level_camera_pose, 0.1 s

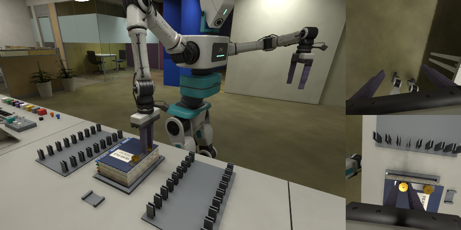R -102 418 653, 0 100 0, -49 0 -87, 27. L 686 211 1000, 0 100 0, -14 0 -99, 128. Base. Camera 512, 0 38 93, 100 -1 0
R475604413500600500451500413027 L672553500500600500486500401128 B500500500

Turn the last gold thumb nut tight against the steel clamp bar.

R475604413500600500442500418019
